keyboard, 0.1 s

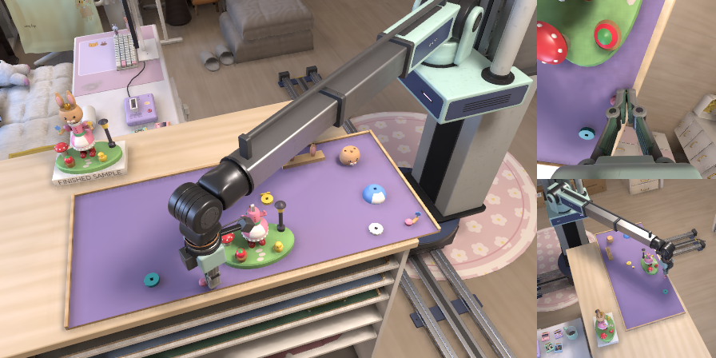R -148 792 493, 0 100 0, 56 0 -83, 1. Base. Camera 1669, -3 71 70, 100 4 0

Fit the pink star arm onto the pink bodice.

> d1 r10 w1 x1
